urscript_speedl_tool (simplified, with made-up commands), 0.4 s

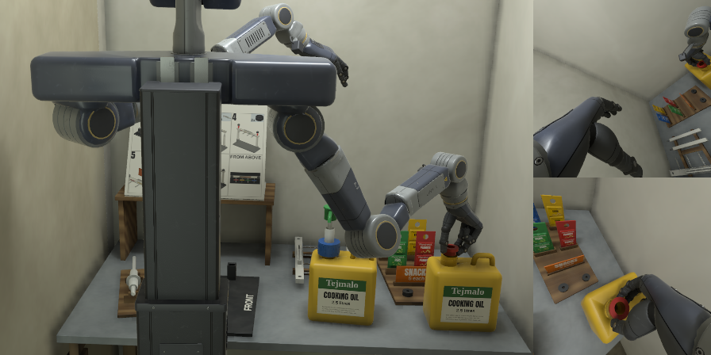R 482 651 1634, -23 97 -7, 85 24 47, 30, tips 15 24 125, 24 70 125, 6 68 125, -10 41 60, -22 40 54. L 158 277 1855, 9 93 36, -97 16 -17, 96, tips 15 12 123, 21 -106 124, 4 -106 125, -13 -107 122, -28 -104 102. Base. Camera 859, 1 28 96, 100 -2 0

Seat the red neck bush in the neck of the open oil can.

right: speedl(in_tool([0.001, 0.002, 0.008, 0.00, 0.00, 0.00]), a=5)
right: rq_move(217)
right: set_thumb([0.000, 0.002, -0.003])
right: set_index([0.000, 0.000, 0.000])
right: set_middle([0.000, 0.000, 0.000])
right: set_ring([0.000, 0.000, -0.003])
right: set_little([0.000, 0.000, 0.000])
left: speedl(in_tool([0.000, 0.001, 0.000, 0.00, 0.00, 0.00]), a=5)
left: rq_move(0)
left: set_thumb([0.000, 0.000, 0.000])
left: set_index([0.000, 0.000, 0.000])
left: set_middle([0.000, 0.000, 0.000])
left: set_ring([0.000, 0.000, 0.000])
left: set_little([0.000, 0.000, 0.000])
set_base([0.000, 0.000, 0.000])
